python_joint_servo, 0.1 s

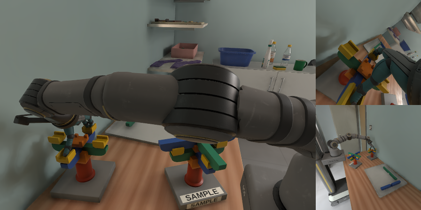R joints -28 71 -55 51 14 65 79, 634 -60 160, 1 -3 -100, 18 -98 3, 81, tips 13 -31 90, 17 107 92, 4 109 92. Torso joints 546. Base. Camera 289 314 492, 25 -87 -42, -96 -28 2
arm.servo_j([-0.482, 1.243, -0.960, 0.899, 0.237, 1.131, 1.385])
arm.gripper.move(0.081)
arm.move_thumb(0.013, -0.031, 0.090)
arm.move_index(0.017, 0.107, 0.092)
arm.move_middle(0.004, 0.109, 0.092)
torso.move(0.546)
base.move(0.000, 0.000, 0.000)

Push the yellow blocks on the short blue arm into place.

arm.servo_j([-0.491, 1.224, -0.965, 0.911, 0.232, 1.137, 1.378])
arm.move_thumb(0.012, -0.026, 0.094)
arm.move_index(0.021, 0.106, 0.093)
arm.move_middle(0.001, 0.104, 0.096)
